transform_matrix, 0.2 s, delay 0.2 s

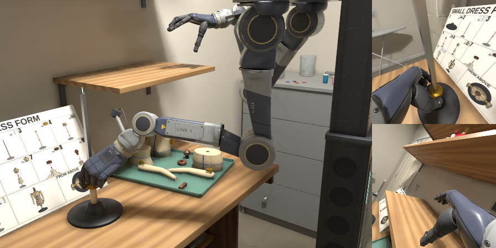R 484 -97 465, 38 55 -74, 57 49 66, 96, tips 15 -12 123, 21 106 124, 4 106 125, -13 107 122, -28 104 102. L 496 394 101, 48 -12 -87, -26 -97 -1, 23, tips 16 -21 124, 15 -73 125, 6 -45 63, -10 -43 56, -22 -42 51. Base. Camera -227 1043 560, 51 -81 -30, -85 -52 -3
right matrix: -0.729 0.568 0.383 0.484 0.673 0.494 0.550 -0.097 0.123 0.658 -0.743 0.465; gripper: 0.096; thumb: 0.015 -0.012 0.123; index: 0.021 0.106 0.124; middle: 0.004 0.106 0.125; ring: -0.013 0.107 0.122; little: -0.028 0.104 0.102
left matrix: 0.839 -0.256 0.480 0.496 -0.229 -0.966 -0.116 0.394 0.494 -0.013 -0.869 0.101; gripper: 0.023; thumb: 0.016 -0.021 0.124; index: 0.015 -0.073 0.125; middle: 0.006 -0.045 0.063; ring: -0.010 -0.043 0.056; little: -0.022 -0.042 0.051
base: 0.000 0.000 0.000

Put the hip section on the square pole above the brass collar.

right matrix: -0.729 0.567 0.383 0.484 0.673 0.494 0.550 -0.097 0.123 0.659 -0.742 0.465
left matrix: 0.839 -0.257 0.480 0.497 -0.229 -0.966 -0.116 0.394 0.494 -0.013 -0.869 0.101; gripper: 0.035; thumb: 0.015 -0.012 0.124; index: 0.015 -0.080 0.125; middle: 0.006 -0.044 0.069; ring: -0.010 -0.040 0.062; little: -0.022 -0.041 0.055
